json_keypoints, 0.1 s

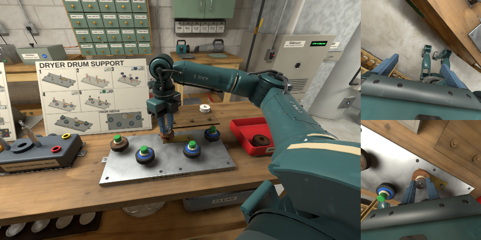R 458 -256 80, 0 0 -100, 22 -97 0, 27. L 309 271 302, 0 1 -100, 0 -100 -1, 110. Base. Head -37 34. Camera 100 -53 389, 66 -49 -56, -60 -80 0
{"right": {"points": [458.1, -256.2, 199.7, 452.4, -233.4, 79.7, 463.0, -279.6, 79.8]}, "left": {"points": [309.8, 270.5, 422.2, 309.4, 206.3, 301.7, 309.4, 336.3, 302.6]}, "base": [0.0, 0.0, 0.000], "head": [-0.640, 0.600]}

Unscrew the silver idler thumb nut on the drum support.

{"right": {"points": [457.4, -257.2, 199.6, 452.6, -248.6, 79.6, 461.6, -266.5, 79.6]}, "left": {"points": [309.7, 270.3, 421.9, 309.4, 206.1, 301.4, 309.4, 336.1, 302.3]}, "base": [-0.1, -0.1, 0.000], "head": [-0.638, 0.600]}
